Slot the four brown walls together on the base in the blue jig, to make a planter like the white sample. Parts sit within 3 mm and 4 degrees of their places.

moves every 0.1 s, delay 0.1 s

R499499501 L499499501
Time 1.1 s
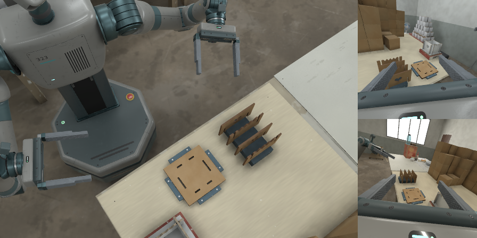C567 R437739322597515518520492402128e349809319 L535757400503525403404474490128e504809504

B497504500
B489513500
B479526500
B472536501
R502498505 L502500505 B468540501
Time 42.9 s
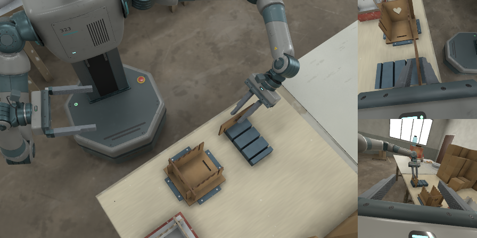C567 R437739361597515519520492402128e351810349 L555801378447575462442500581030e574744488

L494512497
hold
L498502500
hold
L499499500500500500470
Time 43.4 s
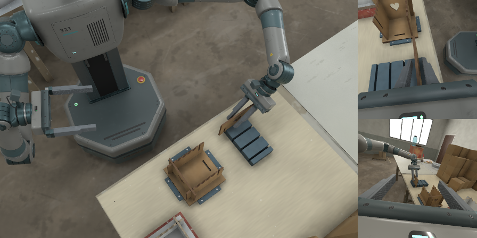C567 R437739361597515519520492402128e351810349 L553807377447575462442500581030e574746486

L499499500
hold
hold
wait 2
L499494500
L499488500
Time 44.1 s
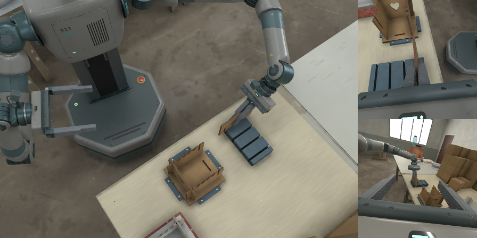C567 R437739361597515519520492402128e351810349 L552807377446575462442500581006e574746486

L499476500
L498465500
L498456499499499499500
L497451497500496500500
L494454492500492500500
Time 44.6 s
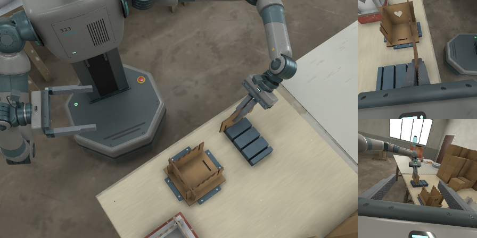C567 R437739361597515519520492402128e351810349 L552796377447575461441501581006e574744487

L492461487500487500500
L489471482500483500500
L488479478500479500500
L486484476500477500500
L486486475499475500500
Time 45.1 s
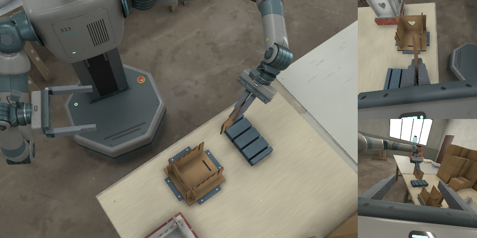C567 R437739361597515519520492402128e351810349 L549783370456576452426500567006e575741487

L486487474499475500500e501495492
Re504501500 L486486474499475500500e501494489
L486486475499475500500
L486487475499475500500
L486487475499475501500
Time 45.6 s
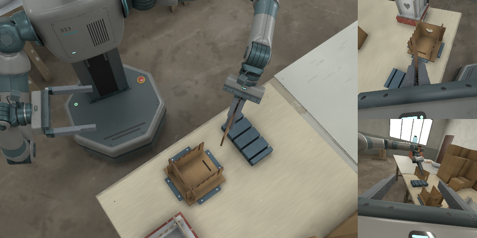C567 R437739361597515519520492402128e351810349 L544779360475576440408501538006e575739484

L487487476499475501500
L487487476499475500500
L487487477500475500500
L487486476500474500500
L487486477499474500500
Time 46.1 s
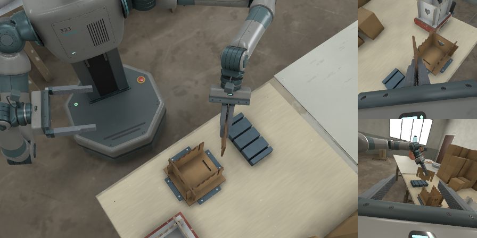C567 R437739361597515519520492402128e352810349 L540774350497576435400500506006e575738473

L487487477499474500500e494493446
L488487478499474500500e491492443
L488489478499475500500
L487492479500475500500
L487497480500475500500
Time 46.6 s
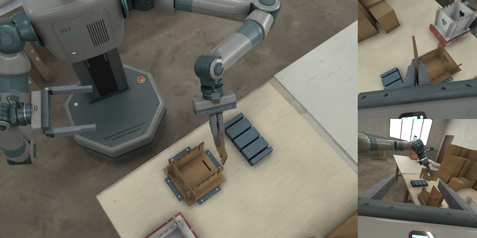C567 R437739361597515519520492402128e352810349 L535770341519575437404500471006e573736452

L488501481500476499500
L489508484499480499500
L491513488499484499500
L494517493499490500500
L497518496500494500500
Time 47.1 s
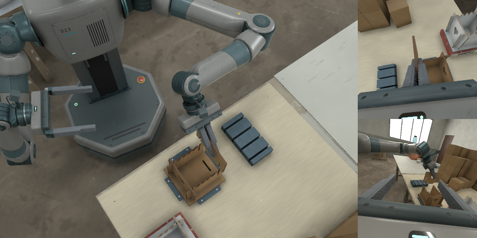C567 R437739360597515519520492402128e352810349 L531773334537575445416500445006e567736431

L498515499
L499511500
hold
hold
hold
